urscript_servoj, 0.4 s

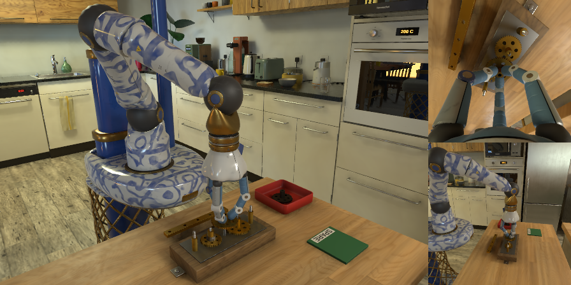R joints 55 40 63 105 -40 62 27, 498 -67 936, 0 0 -100, 100 -5 0, 9, tips 0 -12 146, 11 6 146, -11 6 146. Torso joints 509. Base. Camera 932 -462 1288, -72 62 -31, 65 76 -2
servoj([0.9603, 0.6961, 1.1078, 1.8342, -0.7043, 1.0765, 0.4721])
rq_move(239)
set_thumb([0.000, -0.012, 0.146])
set_index([0.011, 0.006, 0.146])
set_middle([-0.011, 0.006, 0.146])
set_torso([0.509])
set_base([0.000, 0.000, 0.0000])

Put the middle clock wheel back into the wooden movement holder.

servoj([0.9508, 0.7066, 1.0907, 1.8460, -0.7186, 1.0536, 0.4816])
rq_move(255)
set_thumb([0.000, -0.007, 0.144])
set_index([0.002, 0.002, 0.142])
set_middle([-0.003, 0.001, 0.142])
set_base([0.000, 0.000, 0.0001])
